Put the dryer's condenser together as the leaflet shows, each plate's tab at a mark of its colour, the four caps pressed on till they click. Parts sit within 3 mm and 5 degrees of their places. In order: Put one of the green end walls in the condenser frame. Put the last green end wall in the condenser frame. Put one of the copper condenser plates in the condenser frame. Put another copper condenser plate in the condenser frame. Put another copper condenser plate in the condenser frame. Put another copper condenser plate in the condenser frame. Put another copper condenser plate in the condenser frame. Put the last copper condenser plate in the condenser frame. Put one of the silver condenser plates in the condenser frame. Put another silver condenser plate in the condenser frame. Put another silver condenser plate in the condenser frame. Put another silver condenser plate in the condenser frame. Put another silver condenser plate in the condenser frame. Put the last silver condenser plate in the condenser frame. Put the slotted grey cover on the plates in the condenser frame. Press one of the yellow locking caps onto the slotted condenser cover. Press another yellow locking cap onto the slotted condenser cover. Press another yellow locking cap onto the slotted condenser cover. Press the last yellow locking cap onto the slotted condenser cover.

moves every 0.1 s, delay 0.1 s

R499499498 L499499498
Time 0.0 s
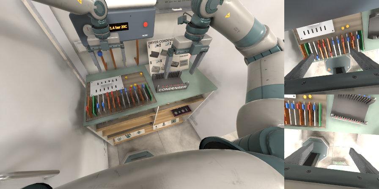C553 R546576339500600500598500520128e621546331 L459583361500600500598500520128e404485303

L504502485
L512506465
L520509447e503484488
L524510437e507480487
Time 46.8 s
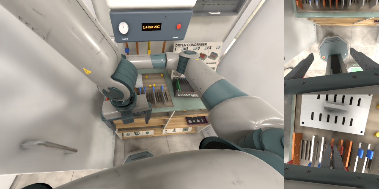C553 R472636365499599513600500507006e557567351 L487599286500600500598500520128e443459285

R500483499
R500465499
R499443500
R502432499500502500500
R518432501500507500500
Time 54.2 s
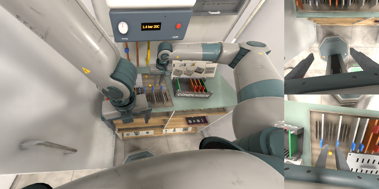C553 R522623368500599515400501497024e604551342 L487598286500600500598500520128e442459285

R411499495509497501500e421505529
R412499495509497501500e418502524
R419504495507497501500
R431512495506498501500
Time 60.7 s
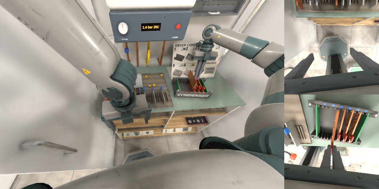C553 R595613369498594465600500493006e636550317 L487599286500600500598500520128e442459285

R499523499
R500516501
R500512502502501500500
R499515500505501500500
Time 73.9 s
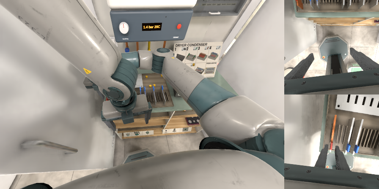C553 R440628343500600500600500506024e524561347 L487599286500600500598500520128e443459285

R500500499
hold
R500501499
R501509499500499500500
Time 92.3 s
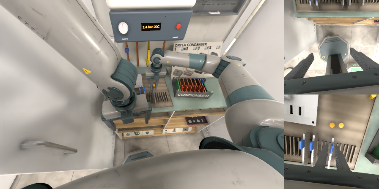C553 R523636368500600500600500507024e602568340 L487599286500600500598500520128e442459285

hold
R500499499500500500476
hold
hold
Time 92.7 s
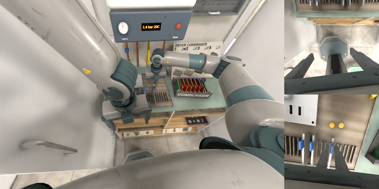C553 R523636369500600500600500507006e602568340 L487599286500600500598500520128e442459285

R499499499
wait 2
R499484499
R499467499
R499447499
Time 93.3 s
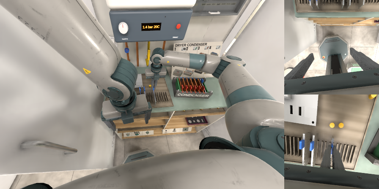C553 R523632369500600500600500507006e603566341 L487599286500600500598500520128e442459285

R502435499
R514433501500501500500e508463501
R530440505
R550459510501502500500
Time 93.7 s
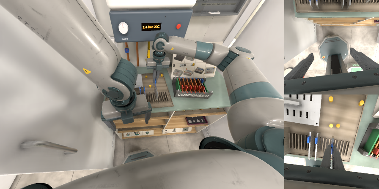C553 R527612370500600501600500507006e606555341 L487599286500600500598500520128e442459285

R566477513501503500500
R575491515502504499500
R579496516502504499500
R579497516502504499500
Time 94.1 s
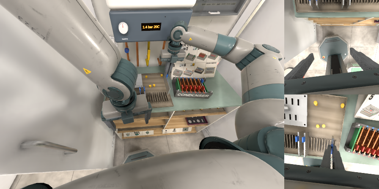C553 R549607374500600502600500503006e622552330 L487599286500600500598500520128e442459285

R579498516502504499500
R579498515503505499500
R580498515503505499500e537495462
R580498516503505500500e532494465
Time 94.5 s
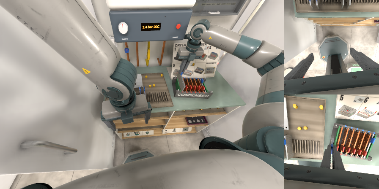C553 R573606379500600504600500499006e633551321 L487599286500600500598500520128e442459285

R580498516503504500500e527494468
R579498516503504499500
R576500515502503499500
R565509512502503499500
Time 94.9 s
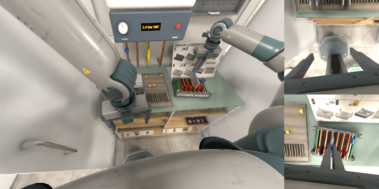C553 R602607385500600507600500494006e644549307 L487599286500600500598500520128e442459285

R551517510
R532515506
hold
hold
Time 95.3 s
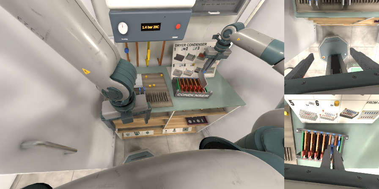C553 R616611387500600508600500492006e646550303 L487599286500600500598500520128e441459285

hold
hold
R499499498
hold
hold
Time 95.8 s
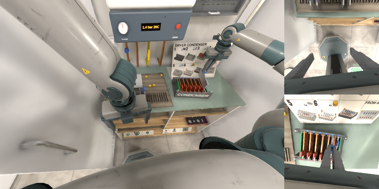C553 R616612387501600508600500492006e647550303 L487599286500600500598500520128e442459285

hold
hold
R499509498
R499518498
R499524498
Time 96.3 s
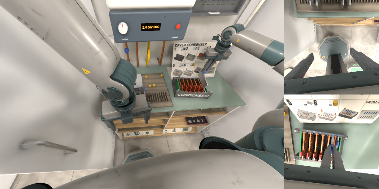C553 R616613387501600508600500492006e647550303 L487599286500600500598500520128e442459285

R499522498
R499516497499500500500
R499512495
R499514498495500500500
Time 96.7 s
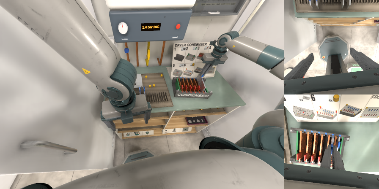C553 R616621387501600507600500492006e647553302 L487599286500600500598500520128e441459285

R499521501493500501500
R499530502492500501500
R499536501495500500500
R499532499
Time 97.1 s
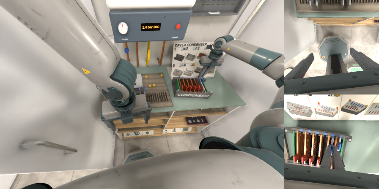C553 R616630387500600500600500492006e643556307 L487599286500600500598500520128e442459285

R499523498
R499512498
hold
hold
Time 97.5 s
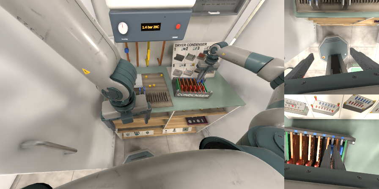C553 R616636387500600500600500492006e643558307 L487599286500600500598500520128e442459285

hold
hold
R499499499500500500518
hold
hold
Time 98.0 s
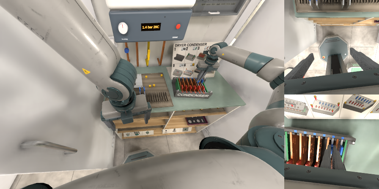C553 R616636387500600500600500492022e643558307 L487599286500600500598500520128e442459285

hold
R499489499
R498472499
R486462496e500487502
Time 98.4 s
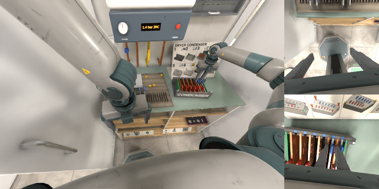C553 R616635387500600500600500492024e643557307 L487599286500600500598500520128e442459285

R466464492500499500500
R446475487500498500500
R431486485
R424494484500497500500
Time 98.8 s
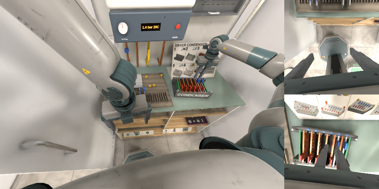C553 R605625386500600500600500493024e641555310 L487599286500600500598500520128e441459285

R421497483499497501500
R420498482499496501500e474504529
R420498482500496501500
R420498482500496500500
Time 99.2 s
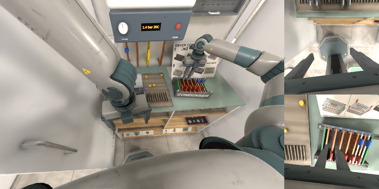C553 R579624381500600500600500497024e634556319 L487599286500600500598500520128e442459285

R420499482500496500500
R420499482
R420499482500497501500
R419499483500496501500
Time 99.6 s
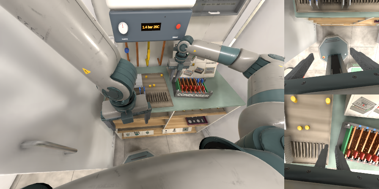C553 R553624376501600500600499501024e621559331 L487599286500600500598500520128e442459285

R419499482500496501500
R420499482500496501500
R421499482e437504530
R427504484500497500500
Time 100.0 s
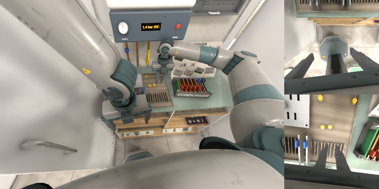C553 R526624371500600500600500505024e602561342 L487599286500600500598500520128e442459285

R438512486
R456515489
R475512493
hold
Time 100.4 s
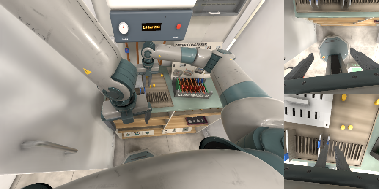C553 R507628368501600500600499507024e588564347 L487599286500600500598500520128e443459285

R497501498500500501500
R499499499
hold
R499500499
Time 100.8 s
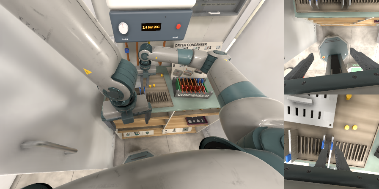C553 R506629367500600500600500507024e588564347 L487599286500600500598500520128e443459285

R500508499
R500516499
R500520499
R500519499
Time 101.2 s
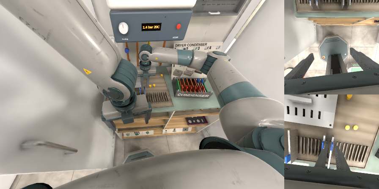C553 R506632367500600500600500507024e588567347 L487599286500600500598500520128e443459285

R499512499
R500506499
hold
hold
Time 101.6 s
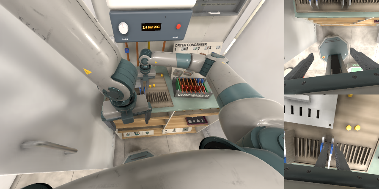C553 R506636367500600500600500507024e588569346 L487599286500600500598500520128e443459285

R499499499501500500476
R499499499
hold
R499499499500500500500
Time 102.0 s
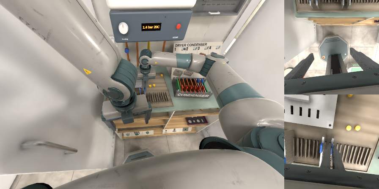C553 R506636368500600500600500507006e588569346 L487599286500600500598500520128e443459285

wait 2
R499483499
R500464499
R500442499
R503429499
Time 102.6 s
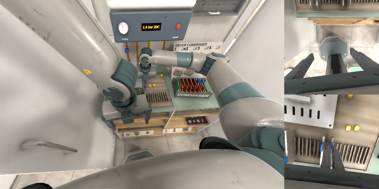C553 R506630368500600500600500507006e588564347 L487599285500600500598500520128e442459285

R519432503
R540444507500501499500
R561465512501502500500
R575481515501503500500
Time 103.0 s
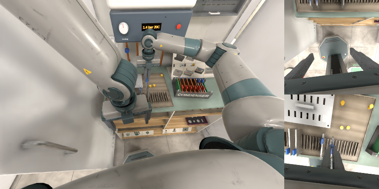C553 R514609369500600501600500506006e597554345 L487599286500600500598500520128e443459285

R582492517502504500500
R585497517502504499500
R585498517502504499500
R585498517502504499500
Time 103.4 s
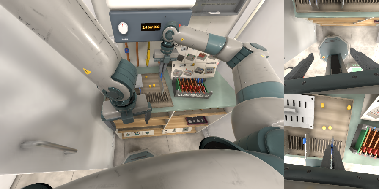C553 R540607375499600503600501502006e618552333 L487599286500600500598500520128e442459285

R585498517502505499500e551493460
R585498517503505499500
R585498517503505499500
R585497517503504499500
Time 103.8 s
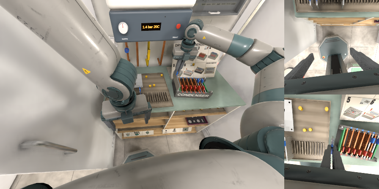C553 R565606380500600505600500498006e630550323 L487598286500600500598500520128e442459285

R584498517502504499500
R581500516502503499500
R570509514
R556517510501502499500
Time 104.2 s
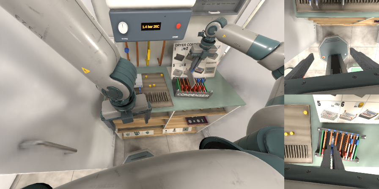C553 R596606386500600507600500493006e642550309 L487598286500600500598500520128e441459285

R535516506
R517509503501501499500
R505502500
hold
